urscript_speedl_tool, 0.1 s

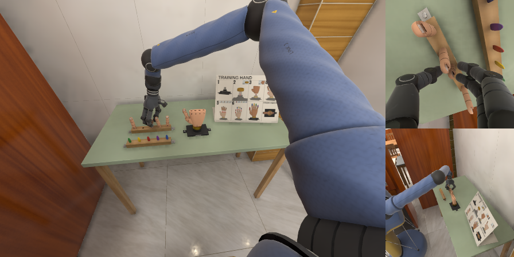R -245 493 666, -20 98 -2, -38 -9 -92, 30, tips 0 -27 177, 15 26 178, -15 25 178. Base. Head -18 39. Camera 561, 0 64 77, 100 0 0

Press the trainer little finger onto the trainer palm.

speedl(in_tool([0.000, 0.000, 0.000, 0.00, 0.00, 0.00]), a=5)
rq_move(205)
set_thumb([0.000, 0.000, 0.000])
set_index([0.000, 0.000, 0.000])
set_middle([0.000, 0.000, 0.000])
set_base([0.000, 0.000, 0.00])
set_head([0.00, 0.00])
